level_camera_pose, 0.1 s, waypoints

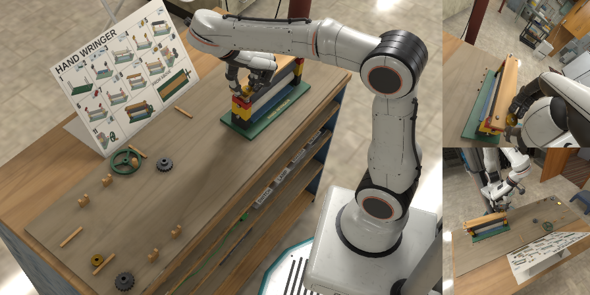R 79 978 998, 0 100 -1, 84 0 54, 28, tips 23 41 176, 34 91 178, 9 90 177, -15 61 79, -32 60 72. Camera 1172, 1 78 63, 100 -1 0
R520744499500600499584500554028t500500500i500500500m500500500r500500500l500500500

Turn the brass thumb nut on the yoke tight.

R520744499500600500545500589030m500503500r500497504l500498504
